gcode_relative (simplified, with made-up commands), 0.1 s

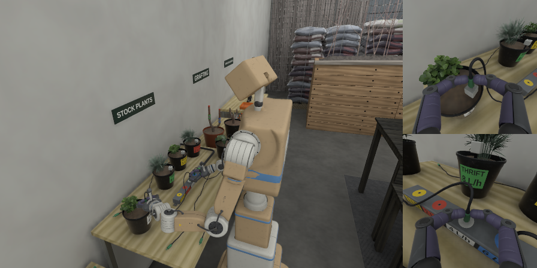R 485 -160 60, 84 44 -32, 49 -87 8, 6, tips 0 -15 130, 0 7 130. L 532 250 189, 81 -48 -34, -51 -86 0, 7, tips 0 14 130, 0 -10 131. Base. Camera -151 977 983, 38 -83 -42, -92 -39 -5

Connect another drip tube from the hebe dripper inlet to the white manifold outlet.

T1 G91 G1 X0.3 Y0.1 Z-0.5 A0.0 B0.0 C0.0 S0.0
T2 G91 G1 X0.0 Y0.3 Z0.0 A0.0 B0.0 C0.0 S0.0
